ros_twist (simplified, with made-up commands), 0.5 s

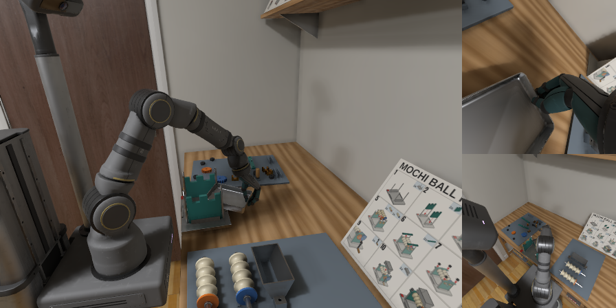R 437 233 877, -33 5 -94, 93 -18 -33, 0, tips 17 44 101, 22 57 108, 5 53 108. Base. Camera 300 -601 1391, 10 93 -37, 99 -13 -5

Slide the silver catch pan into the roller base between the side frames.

twist: {linear: {x: 0.008, y: 0.001, z: 0.000}, angular: {x: 0.00, y: 0.00, z: 0.00}}
gripper: {position: 0.000}
thumb: {thumb_x: 0.000, thumb_y: 0.000, thumb_z: 0.000}
index: {index_x: 0.000, index_y: 0.000, index_z: 0.000}
middle: {middle_x: 0.000, middle_y: 0.000, middle_z: 0.000}
cmd_vel: {linear: {x: 0.000, y: 0.000}, angular: {z: 0.000}}
